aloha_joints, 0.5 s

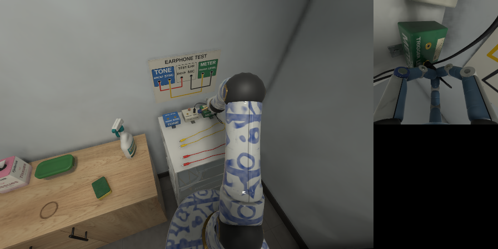R joints 11 40 0 102 18 -13 -13, 709 -135 71, 74 -20 -64, 61 -18 77, 0, tips 0 -7 130, 8 3 134, -8 3 134. Torso joints 550. Base. Head -9 48. Camera 17 139 693, 66 -10 -74, -16 -99 0
[0.184, 0.697, 0.006, 1.786, 0.310, -0.229, -0.232, 0.00, 0.000, -0.007, 0.130, 0.008, 0.003, 0.134, -0.008, 0.003, 0.134, 0.550, 0.000, 0.000, 0.000, -0.156, 0.840]

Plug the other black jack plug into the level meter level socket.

[0.197, 0.739, 0.020, 1.774, 0.298, -0.252, -0.226, 0.00, 0.000, -0.001, 0.126, -0.010, -0.006, 0.120, 0.009, -0.005, 0.120, 0.550, 0.000, 0.000, 0.000, -0.159, 0.839]
